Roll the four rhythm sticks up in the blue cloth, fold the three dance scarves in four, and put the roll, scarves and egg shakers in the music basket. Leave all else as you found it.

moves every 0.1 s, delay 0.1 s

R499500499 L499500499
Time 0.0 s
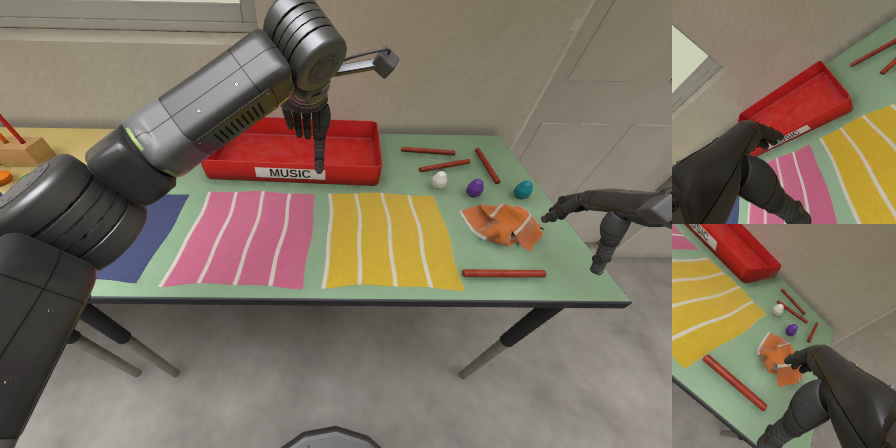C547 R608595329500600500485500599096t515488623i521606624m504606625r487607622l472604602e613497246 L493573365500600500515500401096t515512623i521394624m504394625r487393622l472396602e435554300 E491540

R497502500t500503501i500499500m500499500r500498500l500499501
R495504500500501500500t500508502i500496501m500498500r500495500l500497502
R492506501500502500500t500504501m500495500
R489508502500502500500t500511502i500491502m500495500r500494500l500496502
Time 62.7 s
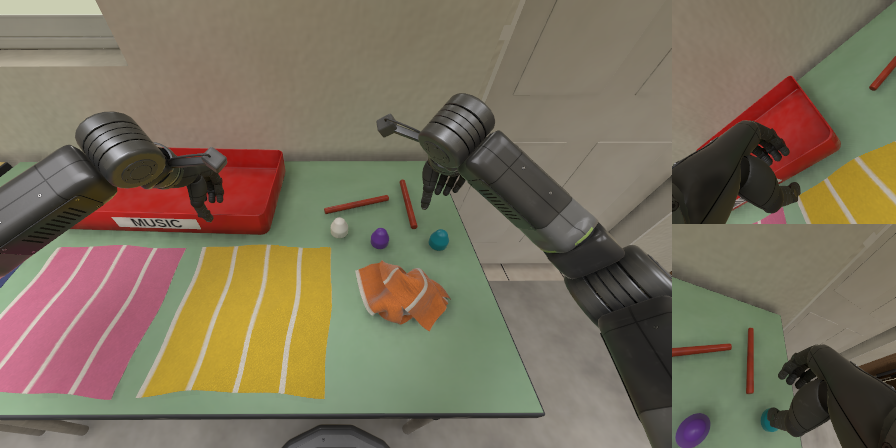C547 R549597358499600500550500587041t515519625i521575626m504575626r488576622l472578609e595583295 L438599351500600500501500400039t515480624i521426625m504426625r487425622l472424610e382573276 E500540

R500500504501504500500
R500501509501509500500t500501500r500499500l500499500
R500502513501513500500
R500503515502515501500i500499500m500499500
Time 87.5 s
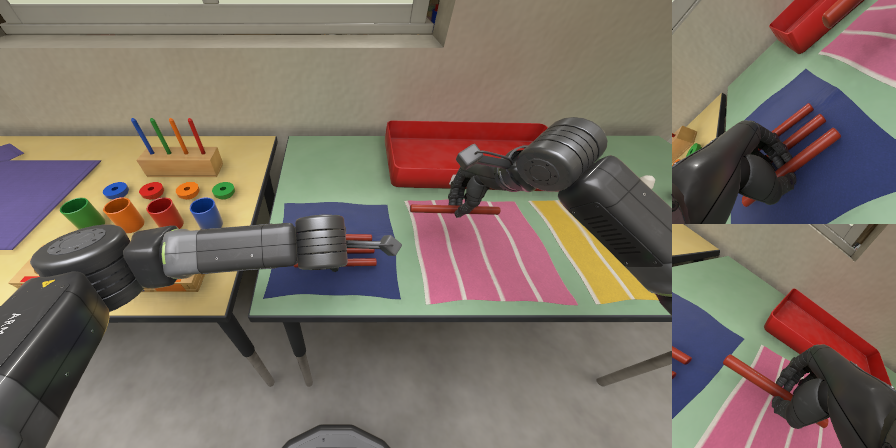C547 R563600352489599500500500600013t515534624i520562625m504562625r487561622l473560609e619583275 L501625337500600500497500400013t515467624i521438625m505439625r487440622l473440610e421581302 E500540

L500501505t501484495
L500500499
hold
L499501497
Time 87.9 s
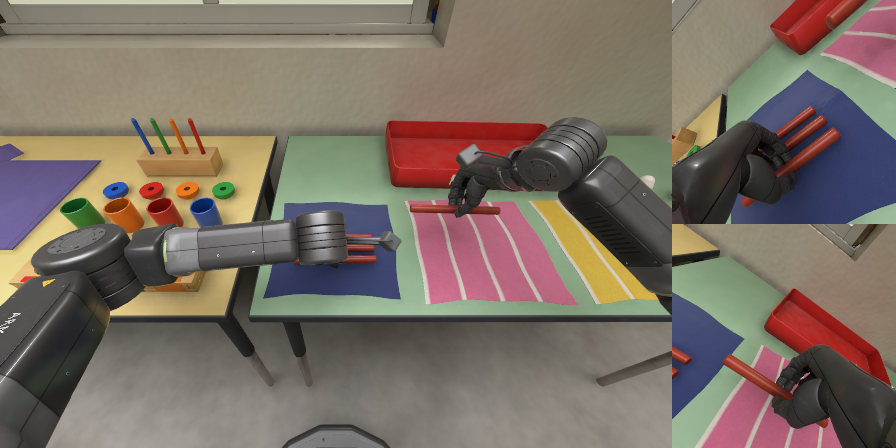C547 R563600352489599500500500600013t515534624i520562625m504562625r487561622l473560609e619583275 L501625338500600500497500400013t515467624i521438625m504439625r487440622l473440610e421580302 E500540

hold
hold
hold
hold
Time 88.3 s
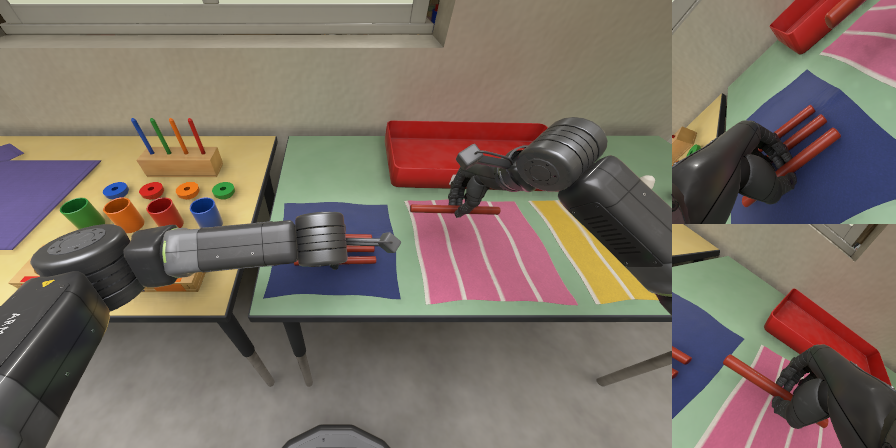C547 R563600352489599500500500600013t515534624i520562625m504562625r487561622l473560609e619583275 L501625338500600500497500400013t515467624i521438625m504439625r487440622l473440610e421581302 E500540

L500501501
L500501502
L500501503
Rt501516495m499497499 L499501504
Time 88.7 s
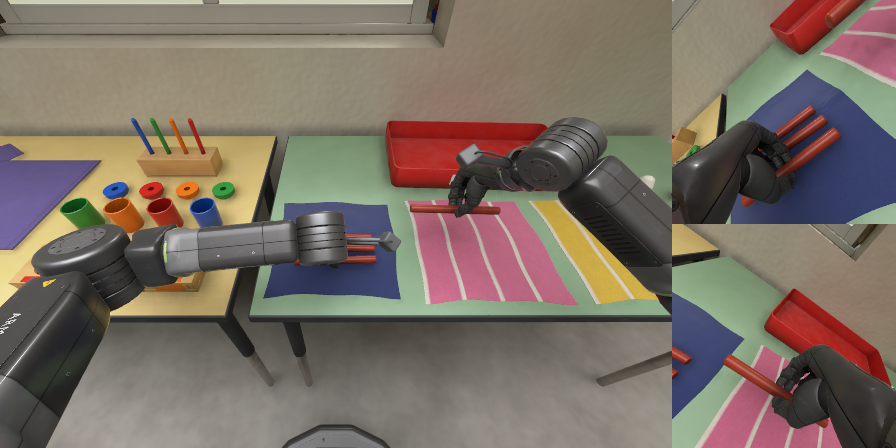C547 R563600352489599500500500600013t515534624i520562625m504562625r487561622l473560609e619583275 L501626338500600500497500400013t515467624i521438625m504439625r487440622l473440610e421581302 E500540

L499501504
L499501504
L500501504
L500501504
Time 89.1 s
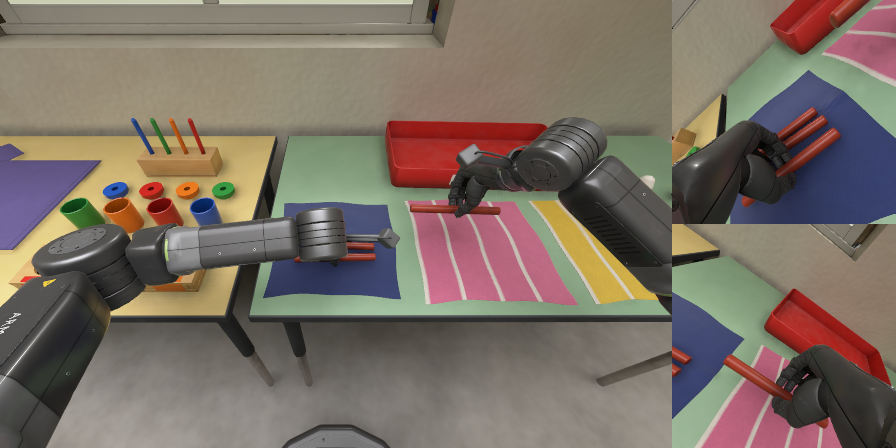C547 R563600352489599500500500600013t515534624i520562625m503562625r487561622l473560609e619583275 L501626340500600500497500400013t515467624i521438625m504439625r487440622l473440610e421581302 E500540

hold
hold
hold
hold
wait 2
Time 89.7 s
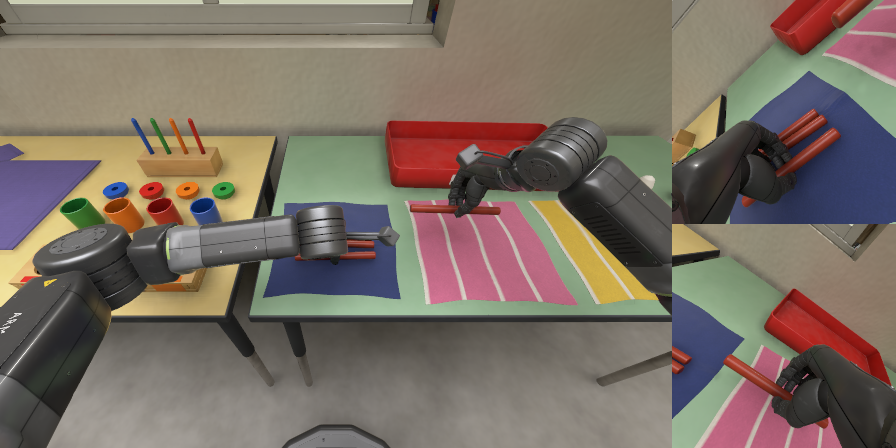C547 R563600352489599500500500600013t515534624i520562625m503562625r487561622l473560609e619583275 L501626341500600500497500400013t515467624i521438625m504439625r487440622l473440610e421581302 E500540

hold
L500502500
L500503500
L500504499
Rt500517494r500498499 L499504499
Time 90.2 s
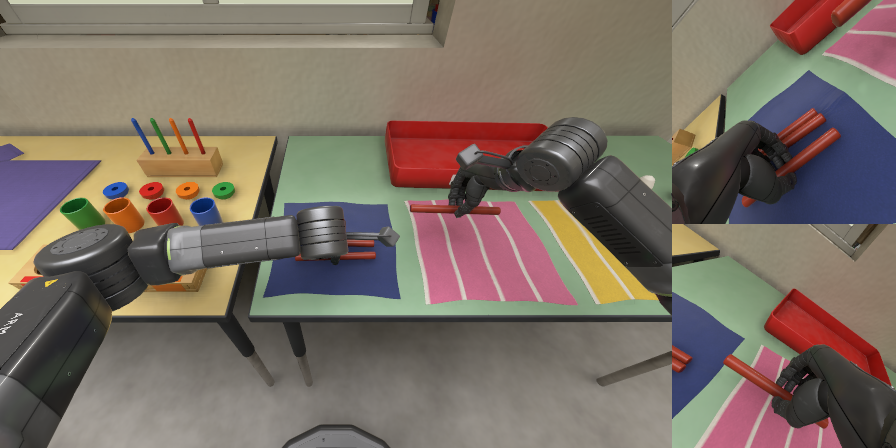C547 R563600352489599500500500600013t515534624i520562625m503562625r487561622l473560609e619583275 L501627341500600500497500400013t515467624i521438625m504439625r487440622l473440610e422581302 E500540

L499504499
L500500499
hold
L499500500t502481493i499510497m500505498l500502500
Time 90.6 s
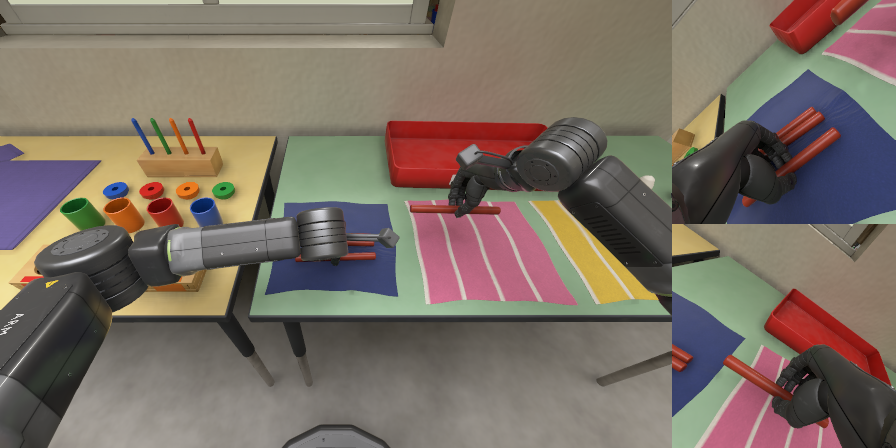C547 R563600352489599500500500600013t515534624i520562625m503562625r487561621l473560609e619583275 L501627341500600500497500400013t515467624i521439625m504439625r487440622l473440610e422581302 E500540

hold
hold
hold
hold
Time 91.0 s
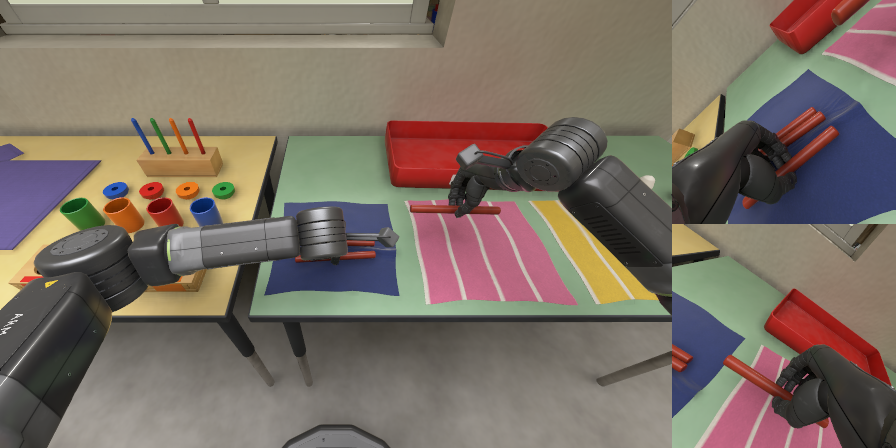C547 R563600352489599500500500600013t515534624i520562625m503562625r487561621l473560609e619583275 L501627341500600500497500400013t516466624i521438625m504439625r487441621l473441610e421581302 E500540

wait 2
Lt501484494i500510497m500504498r500502499
Lt501485495i500509498m500504499
Lt500491497i500506498m500502499r500501500
L500500499t500498500i500501500m500501500r501500500
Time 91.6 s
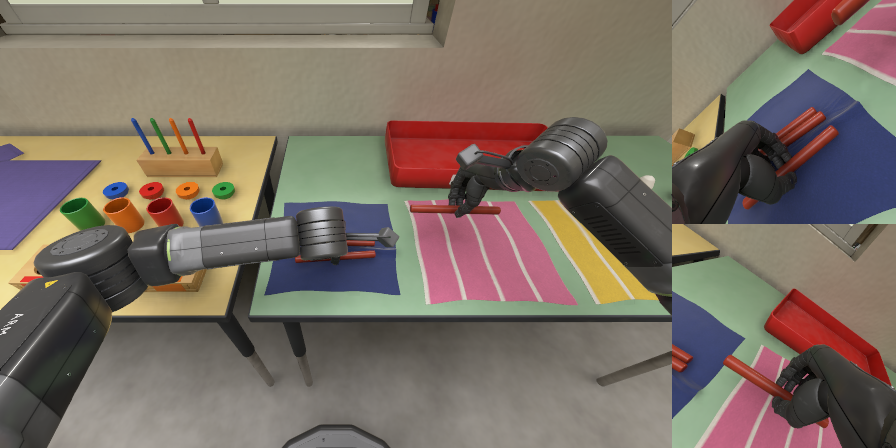C547 R563600352489599500500500600013t515534624i520562625m503562625r487561621l473560609e619583275 L501627341500600500497500400013t516466624i521438625m504439625r487441621l473442610e421581302 E500540

Lt500501500i500500499m500499500r500499500l500499500
L500500499t500501500i500499500r500498500l500498500
Lt500501500i500498500m500498500r500497500l500497500
Lt500502500i500497500m500497500r500497500l500497500
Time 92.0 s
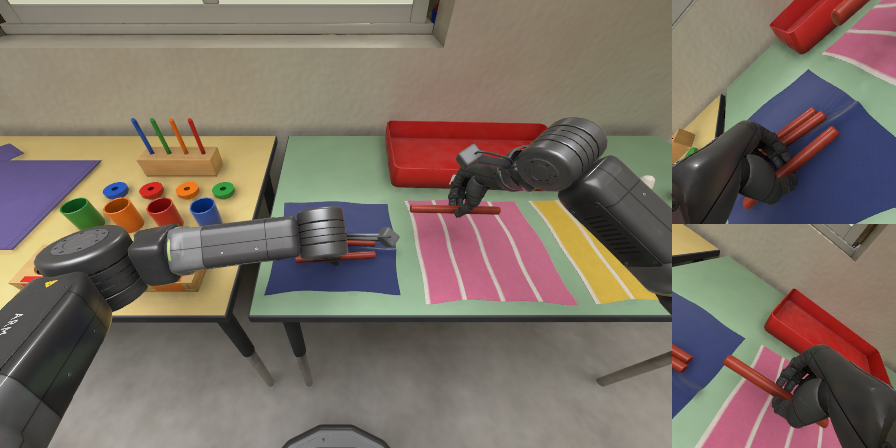C547 R563600352489599500500500600013t515534624i520562625m503562625r487561621l473560609e619583275 L501627341500600500497500400016t516468624i521437625m504438625r487440621l473441610e421581302 E500540

Lt500503500i500497500m500496500r500497500l500497500
Rt499516494m501497498r501499500 Lt500502500
Li499500500
Li500501500
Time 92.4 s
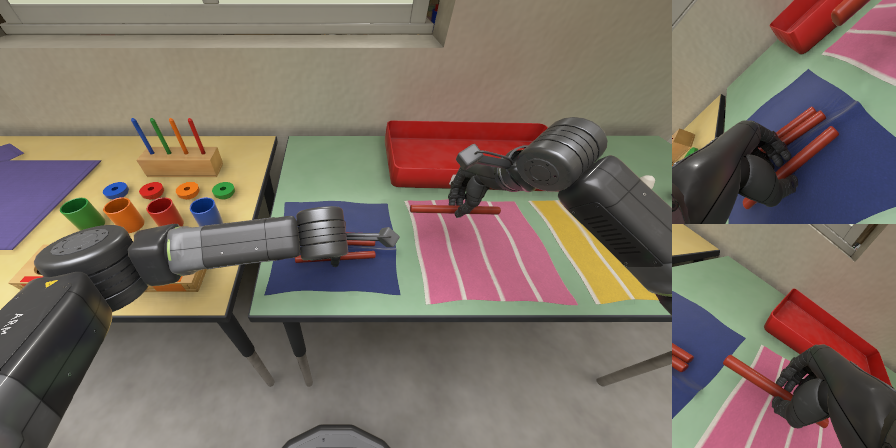C547 R563600352489599500500500600013t515534624i520562625m503562625r487561622l473560609e619583275 L501626341500600500497500400022t516471624i521433625m504434625r487436621l473437610e422581302 E500540

Li500501500
hold
hold
hold
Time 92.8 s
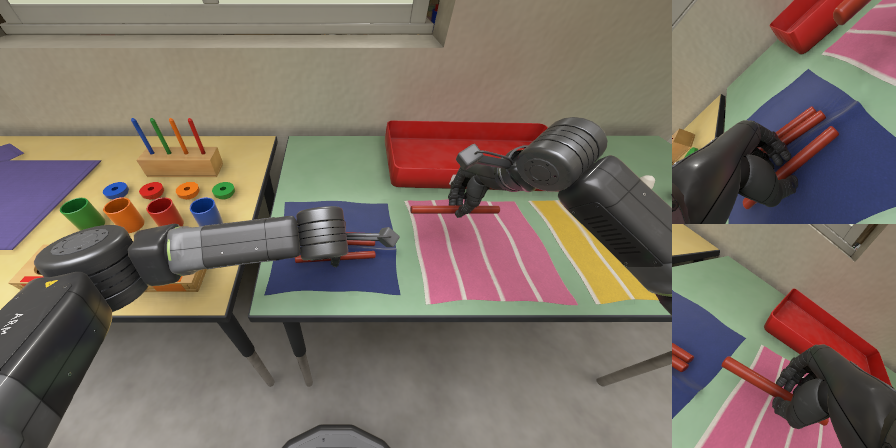C547 R563600352489599500500500600013t514534624i520561625m504562625r488562622l473560609e619583275 L501626341500600500497500400022t516471624i521434625m504434625r487436622l473437610e422581302 E500540

hold
L499497499
L499494499
Rt501516495i501489496r500497499 L499491500t500501500r500497500l500497500
L500490499t500502500i500499500l500493500
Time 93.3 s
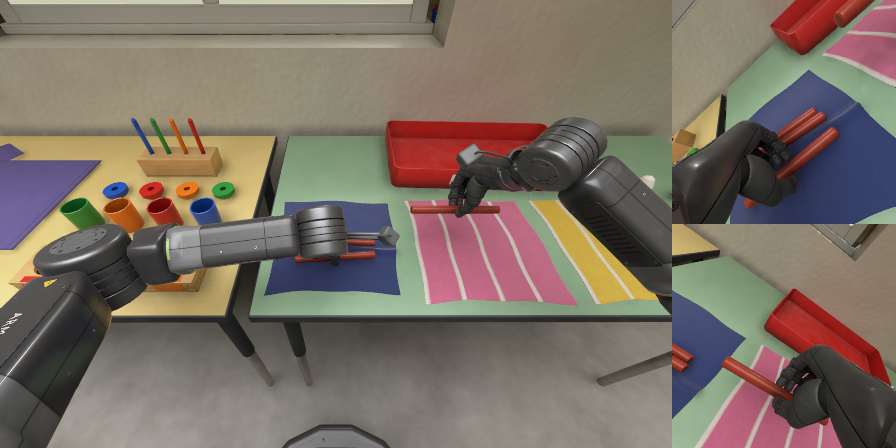C547 R563600352489599500500500600013t514534624i520561625m504562625r488562622l473560609e619583275 L501625341500600500497500400022t516471624i521434625m504434625r487436622l473437610e421581302 E500540

L500488499t499502500
L499486499t499503500i500498500m500498500r500497500l500495500
L493484499i500498500r500498500
L485483498t500503500i500497500m500497500r500497500l500498500
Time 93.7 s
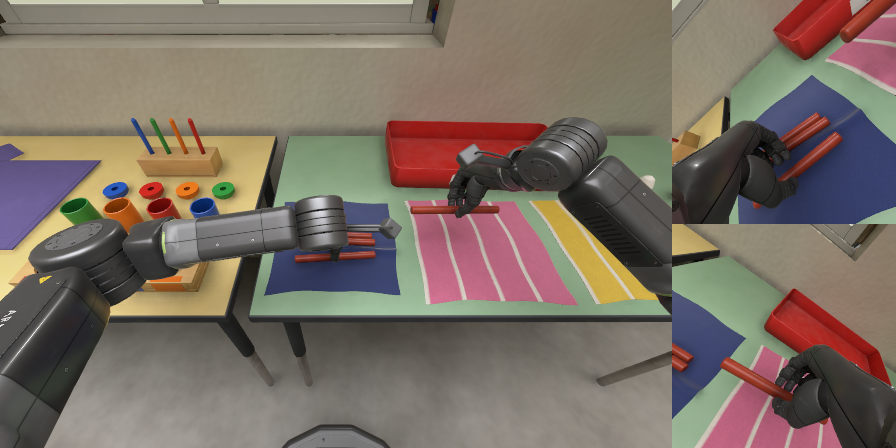C547 R563600352489599500500500600013t514533624i522561625m504562625r488562622l473560609e619583275 L501620341500600500497500400025t515473624i521433625m504433625r487433622l472430610e421578302 E500540

Rt502517494m500497499 L470481498
L458480497t500503500i500497500m500497500r500498500l500497500e462486487
L452481497e456485483
L452484497t500502500r500498500
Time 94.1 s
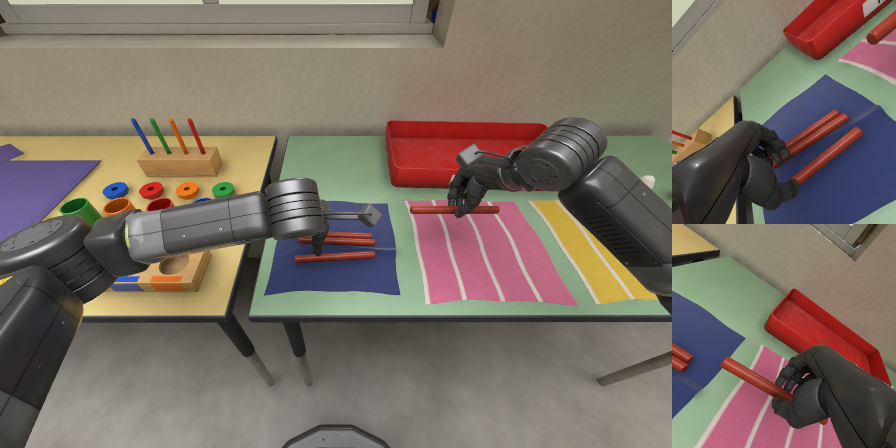C547 R563600352489599500500500600013t515533624i522561625m504562625r488562622l473560609e619583275 L490613341500600500497500400031t515476624i521430625m504430625r487430622l472428610e412575300 E500540

L455487497r500499500
L457488497499499500500t500501500i500499500m500499500r500499500l500499499
L457489497
L457490497500498500500t500501500m500499500r500499500
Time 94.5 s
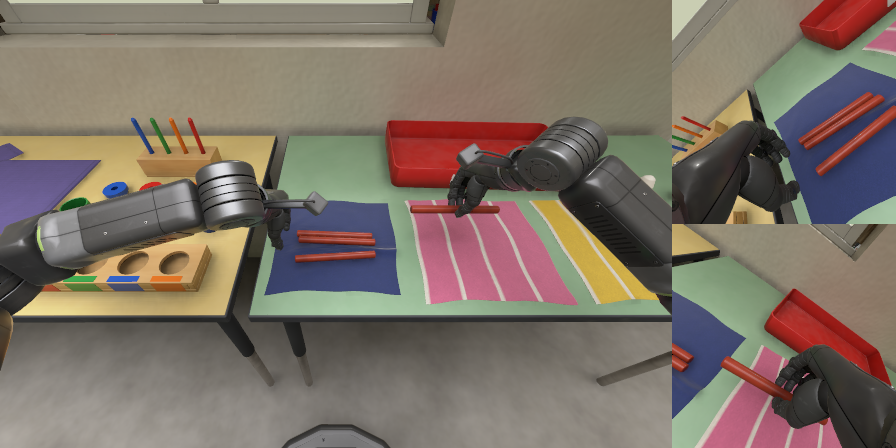C547 R563600352489599500500500600013t515533624i522561625m504562625r488562622l473560609e619583275 L472607340500600500497500400034t515478624i521429625m504429625r487428622l472426610e396570291 E500540

L457491496l500499500e469490471
L456493496500499500500t500501500i500499500m500499500r500499500e470489469
L460494496500499500500
L464495496
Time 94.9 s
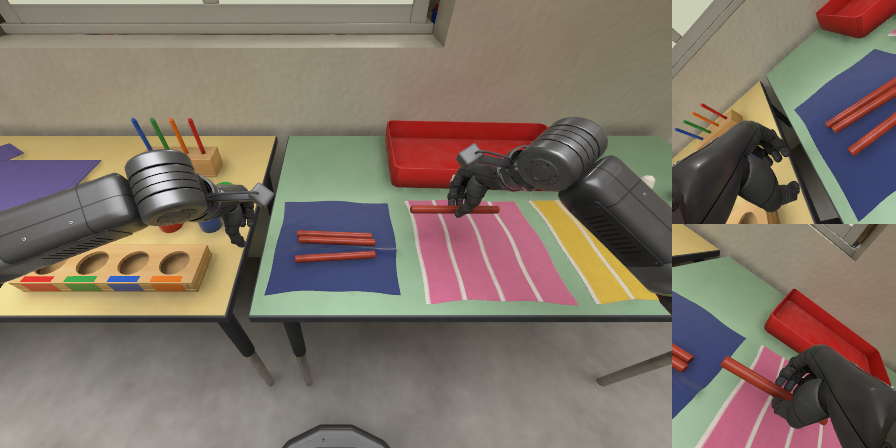C547 R563600352489599500500500600013t515533624i522561625m504562625r488562622l473560609e619583275 L454603338500600500499500400036t515478624i521428625m504428625r487427622l472425609e383567279 E500540

L471497497500499500500
L477499498
L487500499
hold
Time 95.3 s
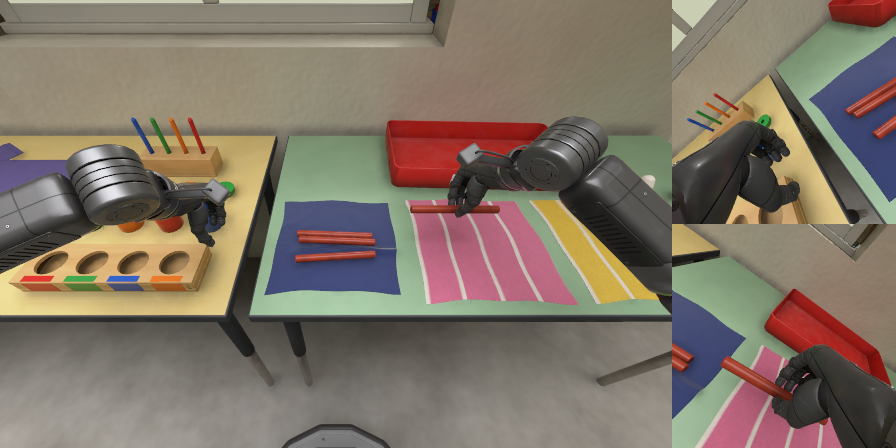C547 R563600352489599500500500600013t515533624i522561625m504562625r488562622l473560609e619583275 L442601337500600500500500400037t515479624i521427625m504427625r487427622l472425609e376565269 E500540

hold
hold
hold
R490500497
R478501495500499500500t503517494
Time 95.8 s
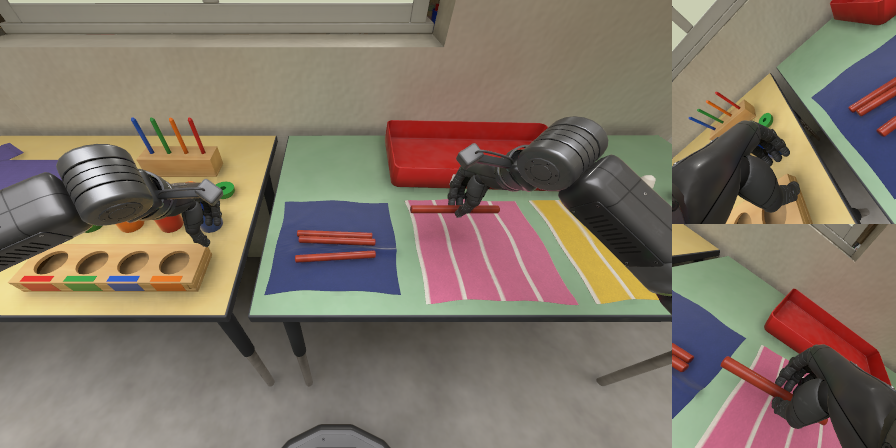C547 R563600352489599500500500600013t515533624i522561625m504562625r488562622l473560609e619583275 L441601337500600500500500400037t515479624i521427625m504427625r487427622l472425609e375565268 E500540

R467502492
R462504490500499500500
R458506489500499500500
R456508488500498500500
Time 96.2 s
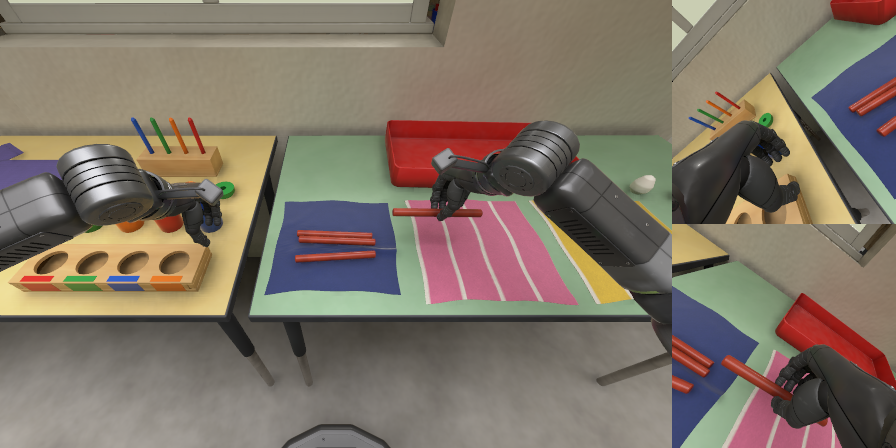C547 R550601349489599500499500600013t516533624i522561625m504562625r488561622l473560609e612586281 L441601337500600500500500400037t515479624i521427625m504427625r487427622l472425609e375565268 E500540

R455510486
R456511486
R457511485500499500500
R458512485500498500500e474508513
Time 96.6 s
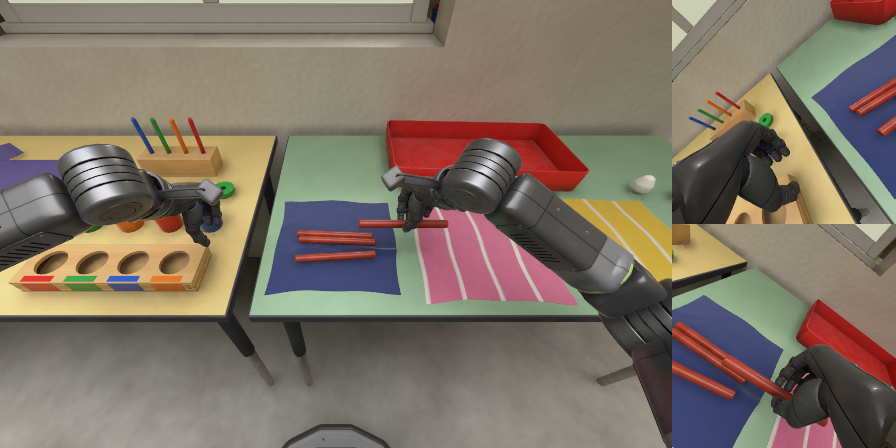C547 R534604344490599500497500600013t516533624i522561625m504562625r488561622l473560609e604589286 L441601337500600500500500400037t515479624i521427625m504427625r487427622l472425609e375565268 E500540

R456515484e472509513 L500500499
R455517483
R455521481
R458523481
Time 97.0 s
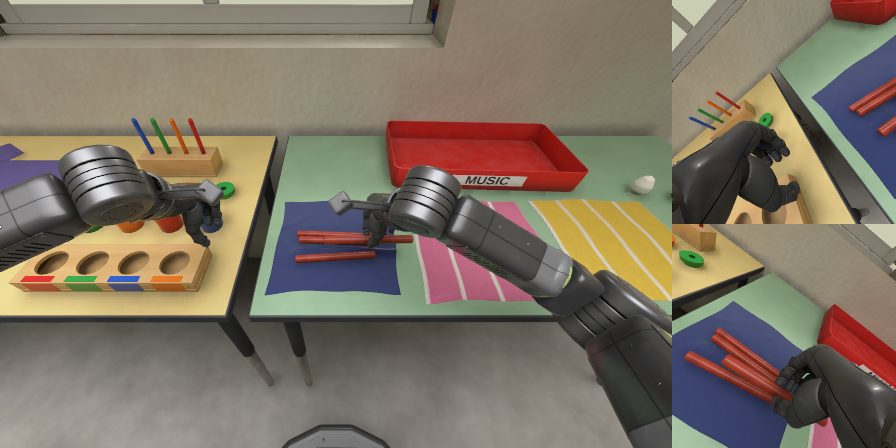C547 R514611337490599500496500600013t516533624i522561625m504562625r488561622l473560609e589595293 L441601337500600500500500400037t515479624i521427625m504427625r487427622l472425609e375565268 E500540

R469524484
R479523489t501517494
R490520494
R495517496
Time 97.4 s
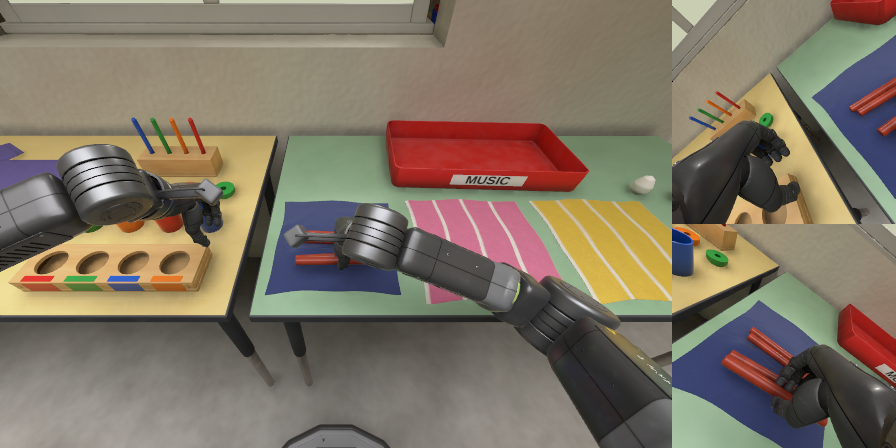C547 R503619332490599500496500600013t516533624i522561625m504562625r488561622l473560609e582600293 L441601337500600500500500400037t515479624i521427625m504427625r487427622l472425609e375565268 E500540

R499513497
R499510498
R500506499
hold
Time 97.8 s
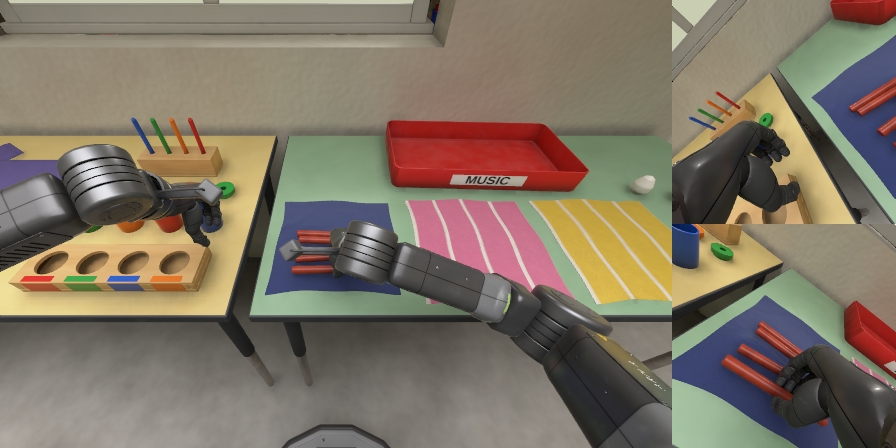C547 R501624331490599500496500600013t516533624i522561625m504562625r488561622l473560609e581602291 L441601337500600500500500400037t515479624i521427625m504427625r487427622l472425609e375565268 E500540

hold
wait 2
R501500503
R501500507
R501500508
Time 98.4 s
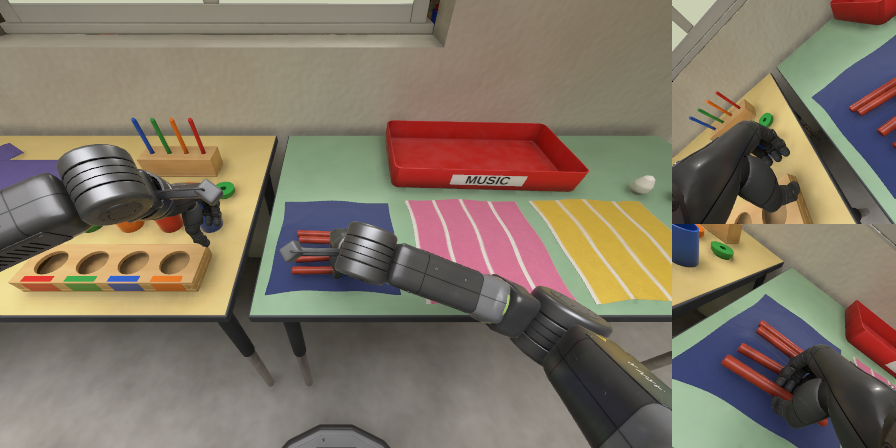C547 R501625332490599500496500600013t516533624i522561625m504562625r488561622l473560609e581603291 L441601337500600500500500400037t515479624i521427625m504427625r487427622l472425609e375565268 E500540

R501501507
R501501506e501496502
R501501506e501496502
R501502506e501497502
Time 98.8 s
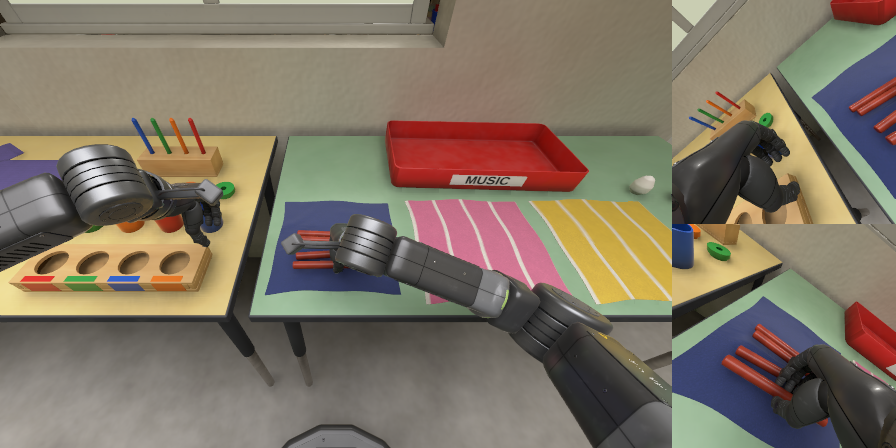C547 R502625336490599500496500600013t516533624i522561625m504562625r488561622l473560609e581601292 L441601337500600500500500400037t515479624i521427625m504427625r487427622l472425609e375565269 E500540

R501502505t500517494m500499500
R501502504
R501502504
R501502503
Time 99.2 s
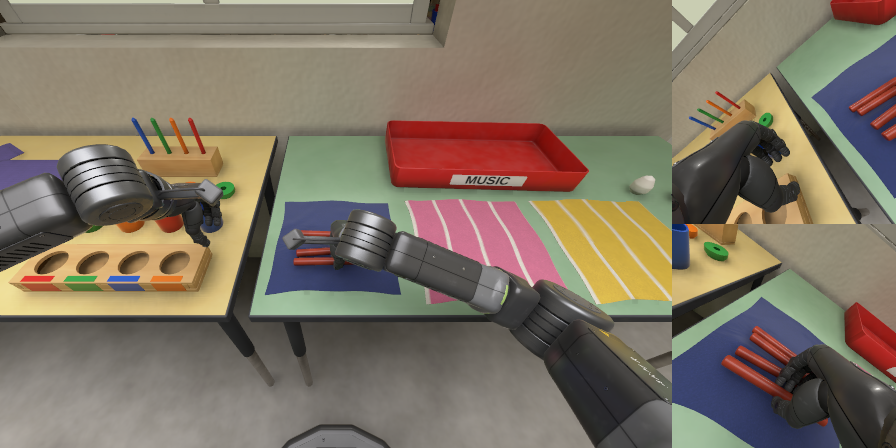C547 R502625337490599500496500600013t516533624i522561625m504562625r488561622l473560609e581601292 L441601337500600500500500400037t515479624i521427625m504427625r487427622l472425609e375565268 E500540

R501502502
R500503502
R500504501
hold
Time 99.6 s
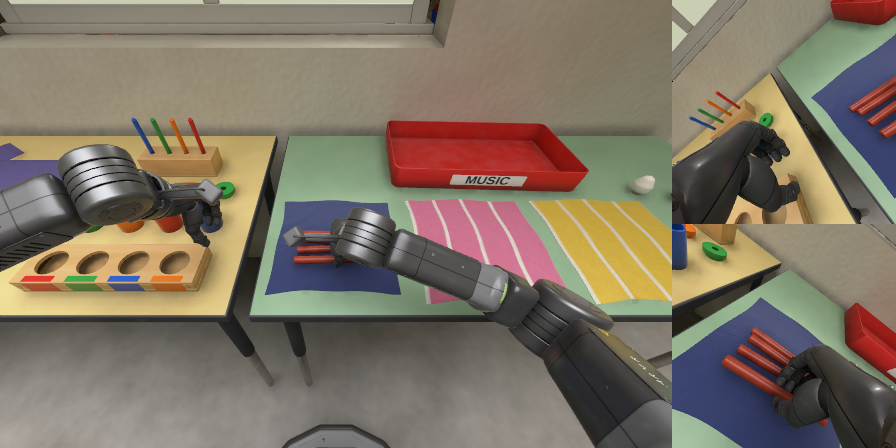C547 R502625339490599500496499600013t516533624i522561625m504562625r488561622l473560609e581600292 L441601337500600500500500400037t515479624i521427625m504427625r487427622l472425609e375565269 E500540

hold
R501504499
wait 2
R500503497
R500502495
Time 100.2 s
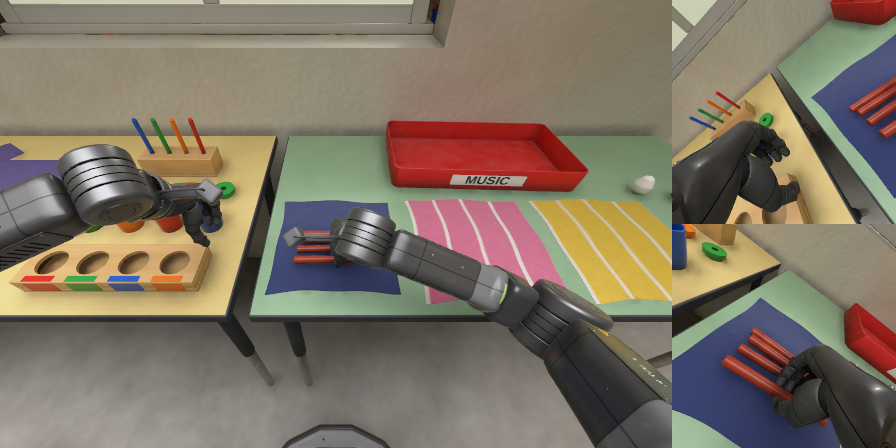C547 R502625339490599500496499600013t516533624i522561625m504562625r488561622l473560609e581600292 L441601337500600500500500400037t515479624i521427625m504427625r487427622l472425609e375565269 E500540

R500503494
R501502495
R501503496
hold
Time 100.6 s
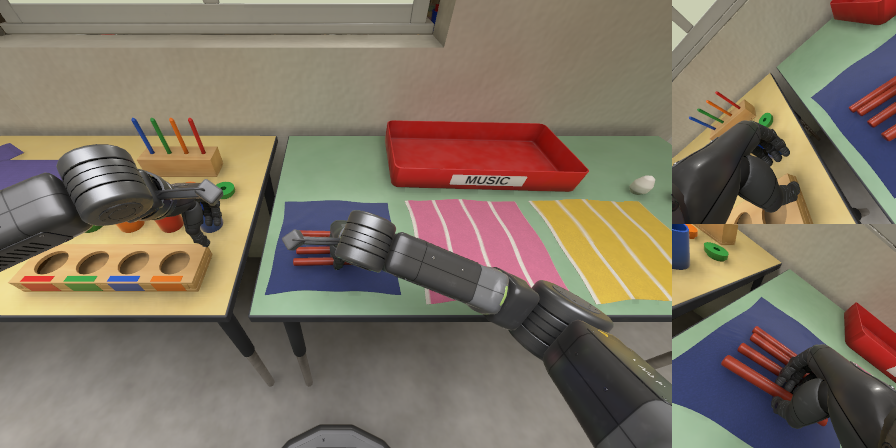C547 R502625337490599500496499600013t515533624i522561625m504562625r488561622l473560609e581601292 L441601337500600500500500400037t515479624i521427625m504427625r487427622l472425609e375565269 E500540

hold
hold
hold
R501504499
R500505499
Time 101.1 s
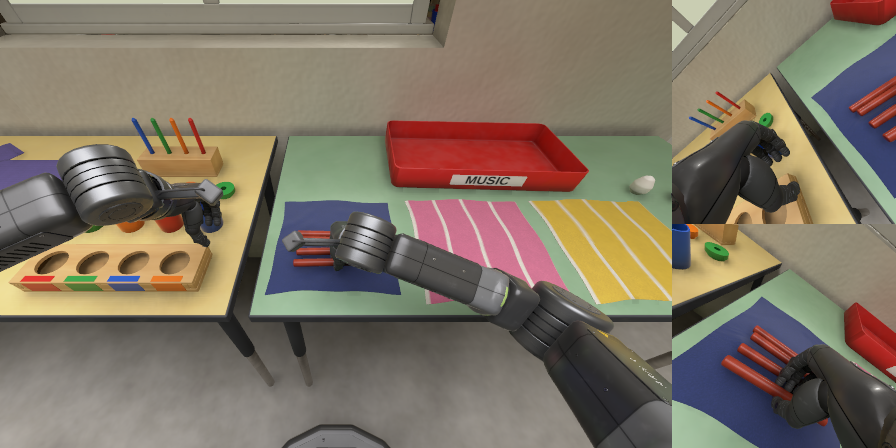C547 R502625336490599500496499600013t515533624i522561625m504562625r488561622l473560609e581601292 L441601337500600500500500400037t515479624i521427625m504427625r487427622l472425609e375565269 E500540

R500506499
R501501500500500500500
hold
R501501500
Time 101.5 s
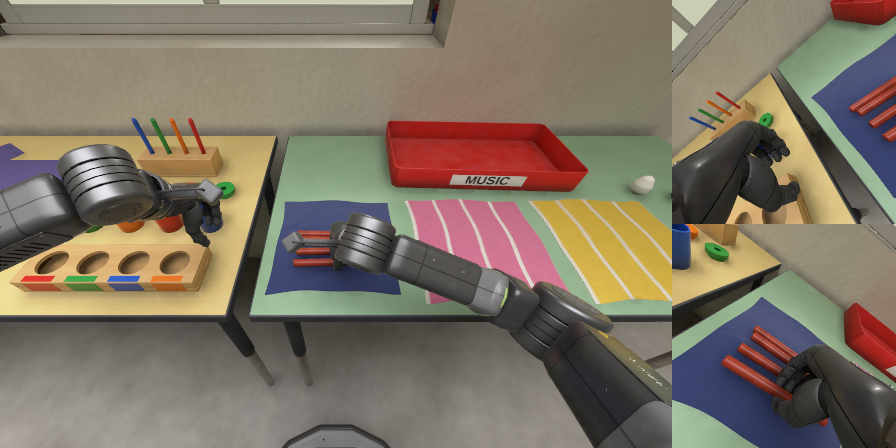C547 R502625337490599501496499600013t515533624i522561625m504562625r488561622l473560609e581601292 L441601337500600500500500400037t515479624i521427625m504427625r487427622l472425609e375565269 E500540

hold
hold
hold
R500501499499500500500
hold
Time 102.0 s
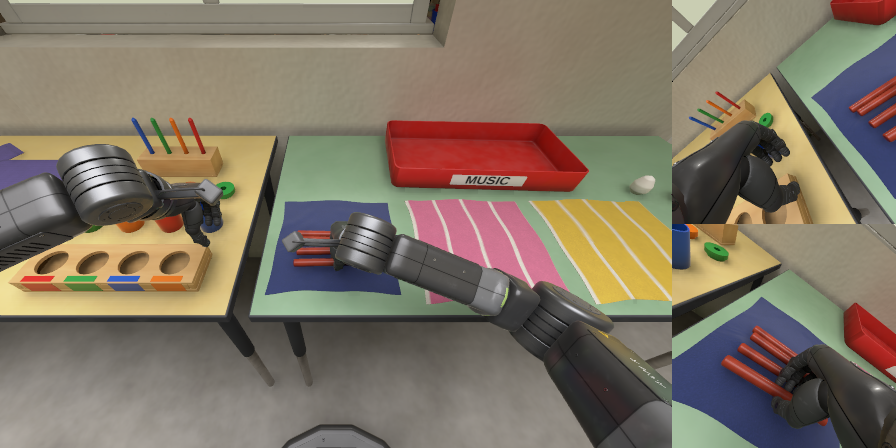C547 R502625336490599501496499600013t515533624i522561625m504562625r488561622l473560609e581601292 L441601337500600500500500400037t515479624i521427625m504427625r487427622l472425609e375565268 E500540

hold
Rt500515495i498490496
R501501499t500513496i499491497m500499500
Rt500506499i500496499r500499500
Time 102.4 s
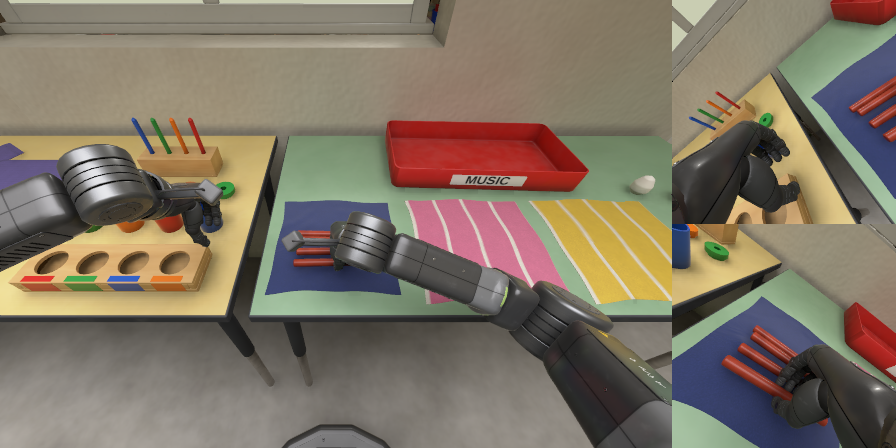C547 R502625336490599500496499600013t515533624i521561625m504562625r488561622l473560609e581601292 L441601337500600500500500400037t515479624i521427625m504427625r487427622l472425609e375565268 E500540

Rt500499500i501500500m500501500r500501500
R500501499t500499500i501501500l500501500
R500501498t500499500i500502500m500503500r500502500l500503500
Rt500499500i500503500m500503500r500503500l500504500
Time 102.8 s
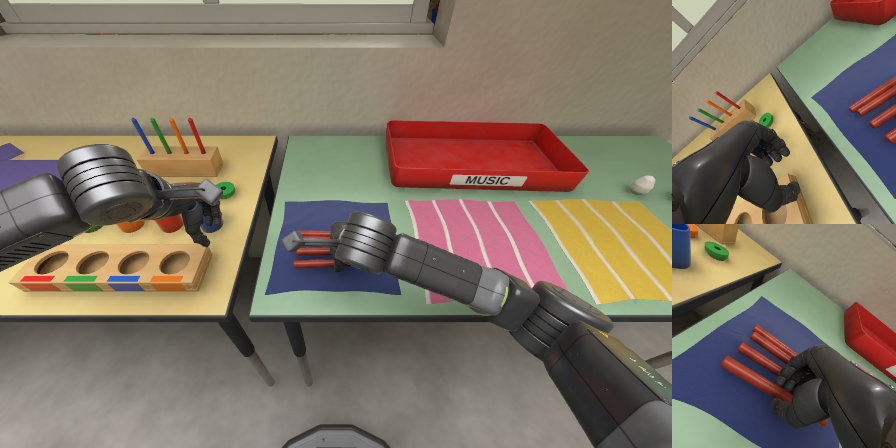C547 R502625336490599500496500600017t515531624i522563625m504563625r488562622l473561609e581601292 L441601337500600500500500400037t515479624i521427625m504427625r487427622l472425609e375565268 E500540

Rt500497500i500503500m500504500r500504500l500504500
Rm500504500
Rm500504500
hold
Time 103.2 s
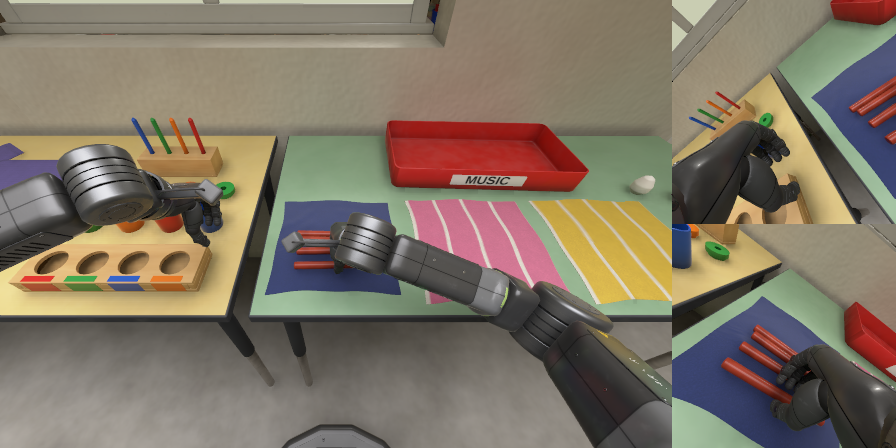C547 R502625336490599500496500600023t515529624i522566625m504567625r488566622l473565609e581601292 L441601337500600500500500400037t515479624i521427625m504427625r487427622l472425609e375565268 E500540

hold
hold
hold
Rm500499501
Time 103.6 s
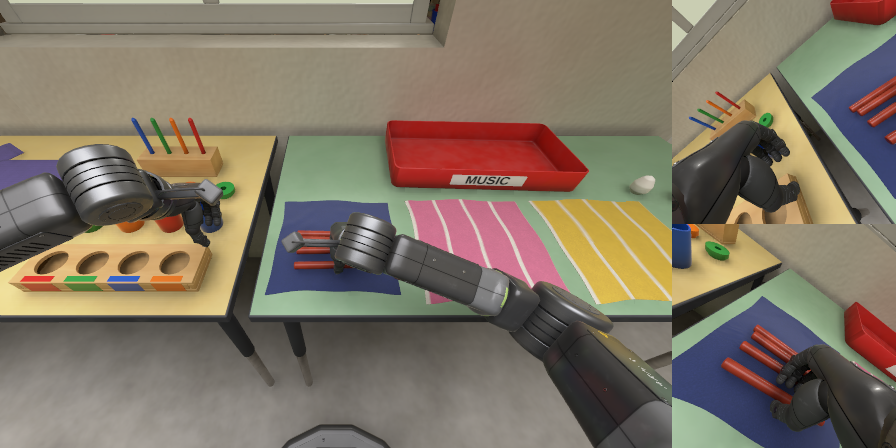C547 R502625336490599500496500600024t515528624i522566625m504569625r488566622l473565609e581601292 L441601337500600500500500400037t515479624i521427625m504427625r487427622l472425609e375565268 E500540

hold
hold
Rm500499500
R501498500
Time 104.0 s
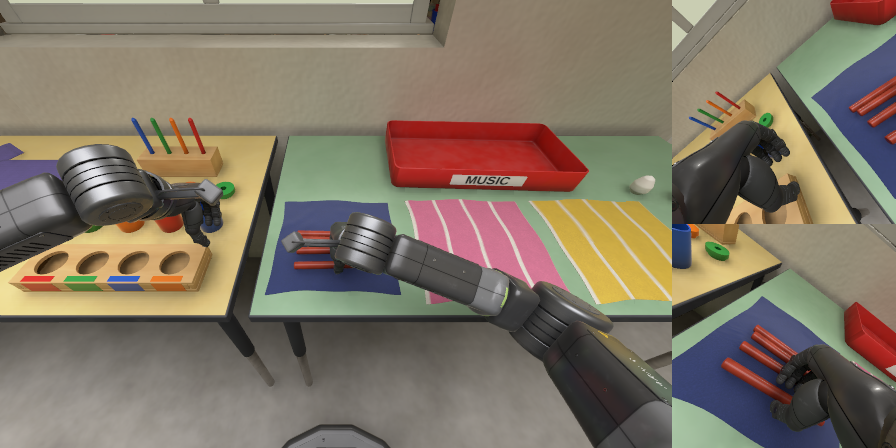C547 R502625336490599500496500600024t515528624i522566625m504568626r488566622l473565609e581601292 L441601337500600500500500400037t515479624i521427625m504427625r487427622l472425609e375565268 E500540

R501494500
R500490500t500499500r500502500l500502500 L501500499
R500487499i500501500l500506500 L502500499
R500486499t500498500i499501500l500505500 L503501498
